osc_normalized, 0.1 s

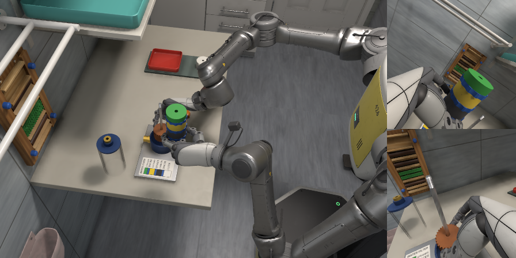R 732 41 95, 35 61 -71, 86 -52 -2, 31, tips 13 16 134, 16 78 135, 7 47 70, -11 44 63. L 650 165 252, 53 -76 -38, -81 -58 2, 33, tips 13 -16 134, 17 -81 135, 7 -49 68, -11 -47 60. Camera 500 747 1033, 11 -61 -79, -98 -21 3

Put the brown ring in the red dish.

[-0.001, 0.001, 0.081, 0.000, 0.000, 0.000, 0.69, 0.000, 0.000, 0.000, 0.000, 0.000, 0.000, 0.000, 0.006, 0.000, 0.000, 0.005, -0.006, 0.000, 0.000, 0.000, 0.000, 0.000, 0.000, 0.66, 0.000, 0.000, 0.000, 0.000, 0.000, 0.000, 0.000, 0.000, 0.000, 0.000, 0.000, 0.000]
